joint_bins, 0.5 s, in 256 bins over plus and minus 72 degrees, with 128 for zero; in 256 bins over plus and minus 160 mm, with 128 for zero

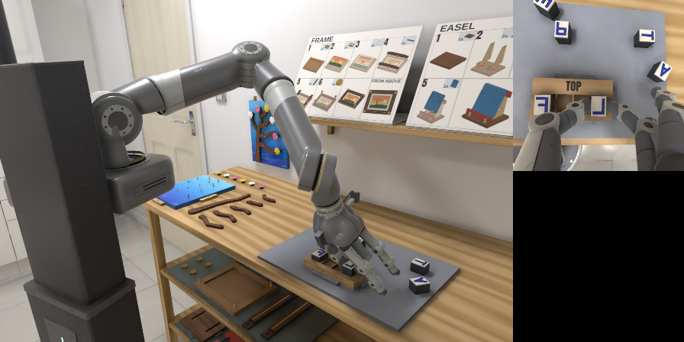R joints 24 73 -60 115 87 77 -58, 284 -495 59, 34 -16 -93, -33 -94 5, 22, tips 0 -24 175, 30 98 175, 0 22 177, -30 98 175. Torso joints 872. Camera -496 -721 555, 82 50 -30, 50 -86 -6

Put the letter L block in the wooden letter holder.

128 126 127 129 126 128 129 61 128 116 131 128 135 125 128 144 132 128 133 125 128
